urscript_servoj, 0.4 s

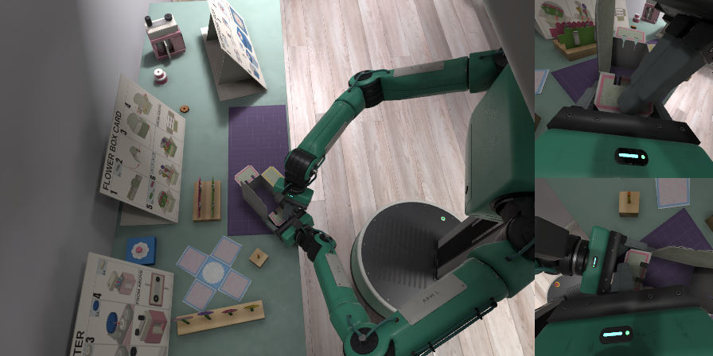R joints 64 2 -73 77 -116 74 -10, 603 178 879, 9 40 -91, 98 -20 1, 0. L joints 79 47 -123 105 -44 -34 -52, 642 156 836, 78 -54 -33, -57 -82 0, 81. Torso joints 639. Base. Camera 535 608 1989, 13 -44 -89, -97 -23 -2
servoj([1.1184, 0.0315, -1.2792, 1.3405, -2.0167, 1.2919, -0.1737]) # right
rq_move(255) # right
servoj([1.3728, 0.8181, -2.1431, 1.8314, -0.7672, -0.5901, -0.9095]) # left
rq_move(68) # left
set_torso([0.639])
set_base([0.000, 0.000, 0.0000])

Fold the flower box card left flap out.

servoj([1.1093, 0.0330, -1.2839, 1.3293, -2.0192, 1.2783, -0.1846]) # right
rq_move(254) # right
servoj([1.3736, 0.8178, -2.1430, 1.8310, -0.7662, -0.5881, -0.9084]) # left
rq_move(80) # left
